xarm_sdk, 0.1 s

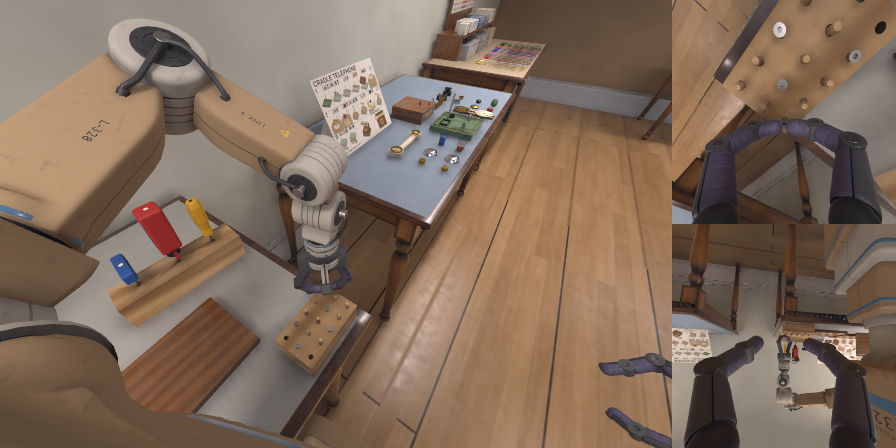R 371 -263 125, 0 85 -53, -100 0 0, 46, tips 0 -32 145, 0 31 146. L 359 205 52, 0 0 -100, -61 79 0, 3, tips 0 10 130, 0 -10 130. Base. Head 28 44. Camera 97 37 553, 63 34 -70, 47 -88 0
right.set_servo_cartesian([371.0, -262.6, 124.7, 179.7, 58.0, -90.4])
right.set_gripper_position(312)
right.move_thumb(0.0, -32.1, 145.4)
right.move_index(0.0, 30.8, 146.3)
left.set_servo_cartesian([358.7, 205.1, 52.0, 179.9, -0.1, -142.4])
left.set_gripper_position(23)
left.move_thumb(0.0, 10.3, 129.8)
left.move_index(0.0, -9.7, 130.3)
base.move(0.0, 0.0, 0.0)
head.move(27.9, 44.0)

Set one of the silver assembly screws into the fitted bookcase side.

right.set_servo_cartesian([371.1, -262.7, 124.7, 179.6, 58.0, -90.4])
right.move_thumb(0.0, -32.0, 145.4)
left.set_servo_cartesian([358.4, 204.7, 60.9, 180.0, -0.1, -142.4])
left.set_gripper_position(2)
left.move_thumb(0.0, 4.6, 126.6)
left.move_index(0.0, -1.6, 125.2)
base.move(0.1, 0.0, 0.0)
